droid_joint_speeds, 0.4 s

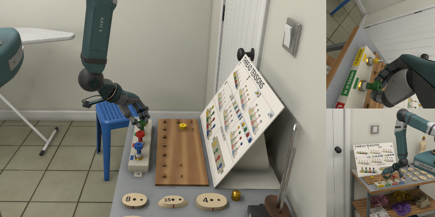R joints -12 65 128 -60 -47, 484 77 75, 40 -36 -84, 67 74 0, 17, tips 14 32 124, 22 64 125, 4 63 124. Torso joints 819. Camera 329 -836 615, 22 86 -46, 97 -25 0

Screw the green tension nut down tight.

[0.10, -0.19, -0.11, 0.66, 1.16, 0.99, 0.000, 0.006, -0.005, -0.001, -0.006, -0.004, -0.001, -0.006, -0.002, 0.000]
